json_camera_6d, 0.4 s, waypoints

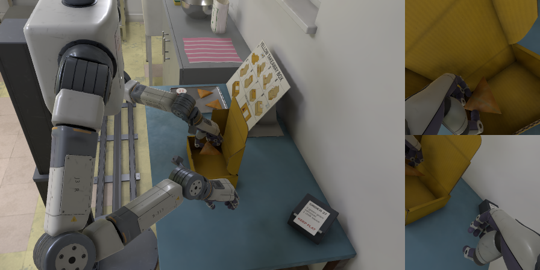R 51 210 1014, 4 70 72, 88 -37 30, 28, tips 15 25 124, 21 68 125, 4 69 125, -13 69 121, -27 71 109. L 22 46 1283, -8 74 67, -98 6 -19, 18, tips 17 -23 107, 17 -69 108, 6 -44 68, -10 -41 60, -22 -40 55. Base. Camera 1761, 8 -74 -67
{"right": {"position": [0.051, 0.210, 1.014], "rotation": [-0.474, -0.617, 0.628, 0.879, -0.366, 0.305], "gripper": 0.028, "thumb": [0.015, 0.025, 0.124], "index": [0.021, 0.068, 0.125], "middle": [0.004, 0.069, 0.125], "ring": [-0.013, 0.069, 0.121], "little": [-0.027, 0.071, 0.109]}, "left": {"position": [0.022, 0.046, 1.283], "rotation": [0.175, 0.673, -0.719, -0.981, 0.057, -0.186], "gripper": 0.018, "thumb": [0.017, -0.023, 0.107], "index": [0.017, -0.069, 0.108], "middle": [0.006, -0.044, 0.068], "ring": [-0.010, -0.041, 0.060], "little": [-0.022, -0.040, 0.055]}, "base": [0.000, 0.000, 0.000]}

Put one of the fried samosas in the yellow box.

{"right": {"position": [0.050, 0.210, 1.014], "rotation": [-0.474, -0.618, 0.627, 0.879, -0.367, 0.304], "gripper": 0.027, "thumb": [0.015, 0.026, 0.124], "index": [0.021, 0.068, 0.125], "middle": [0.004, 0.069, 0.125], "ring": [-0.013, 0.069, 0.121], "little": [-0.027, 0.071, 0.109]}, "left": {"position": [0.028, 0.096, 1.331], "rotation": [0.174, 0.668, -0.723, -0.981, 0.057, -0.184], "gripper": 0.003, "thumb": [0.017, -0.026, 0.105], "index": [0.018, -0.064, 0.106], "middle": [0.006, -0.044, 0.067], "ring": [-0.010, -0.042, 0.060], "little": [-0.021, -0.040, 0.054]}, "base": [0.000, 0.000, 0.000]}
